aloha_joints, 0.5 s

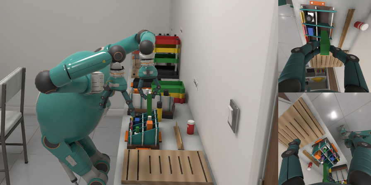R joints 118 146 -66 123 120 -109 -140, 226 -486 215, 0 0 -100, -87 49 0, 126, tips 0 -75 145, 12 74 146, -12 74 146. L joints 150 12 -80 74 -66 80 94, 364 -243 191, 8 -16 -98, 100 1 8, 19, tips 0 19 145, 12 -17 147, -12 -18 146. Torso joints 368. Base. Camera 315 -1813 754, 0 94 -33, 100 1 2
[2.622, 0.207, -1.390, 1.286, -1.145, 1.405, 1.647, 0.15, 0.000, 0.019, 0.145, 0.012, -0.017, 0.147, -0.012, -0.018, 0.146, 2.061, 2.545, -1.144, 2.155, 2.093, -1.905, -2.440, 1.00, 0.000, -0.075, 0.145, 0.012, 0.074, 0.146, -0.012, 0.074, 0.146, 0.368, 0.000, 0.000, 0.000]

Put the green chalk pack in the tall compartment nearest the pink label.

[2.545, 0.187, -1.445, 1.337, -1.191, 1.330, 1.683, 0.04, 0.000, 0.010, 0.142, 0.012, -0.009, 0.145, -0.012, -0.010, 0.144, 2.061, 2.545, -1.144, 2.155, 2.093, -1.905, -2.439, 1.00, 0.000, -0.075, 0.145, 0.012, 0.074, 0.146, -0.012, 0.074, 0.146, 0.368, 0.000, 0.000, 0.000]
